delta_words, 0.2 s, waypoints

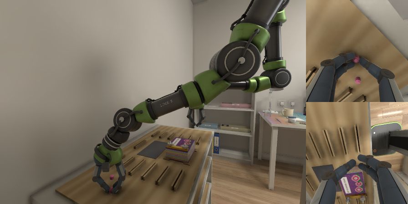R 244 225 798, 0 100 0, 85 0 -52, 4, tips 0 -11 145, 12 10 147, -12 10 146. L -151 332 435, 0 100 0, -99 0 -11, 8, tips 0 13 145, 12 -13 146, -12 -11 146. Base. Camera 357, 0 11 99, 100 3 0

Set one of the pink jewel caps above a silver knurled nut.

R right 0 open 1t500499500i500500500m500500500 L right 0 close 8t500494498i500506498m500505498 B500500500
